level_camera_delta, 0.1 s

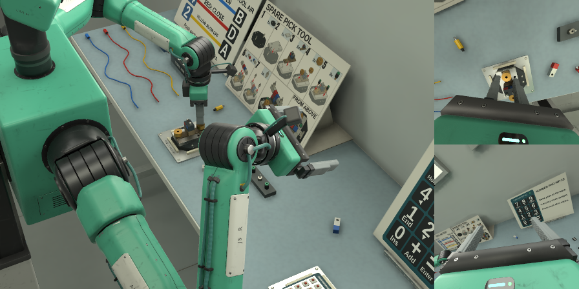R 151 765 933, 72 40 57, 46 34 -82, 110. L -74 1164 1528, 0 100 0, -1 0 -100, 28. Base. Camera 2125, -1 64 77, 100 2 0

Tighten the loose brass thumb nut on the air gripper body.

R500500500500500500500 L500508500501443500500 B500500500
